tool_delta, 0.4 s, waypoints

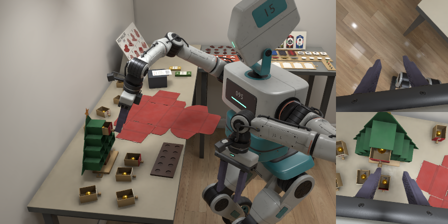R -207 677 1068, -34 94 5, 14 0 99, 56. L 177 766 776, -12 98 -12, -70 0 71, 57. Base. Camera 1649, -1 50 86, 100 3 0

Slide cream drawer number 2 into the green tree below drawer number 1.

R526500510500500500500 L500500500 B500500500
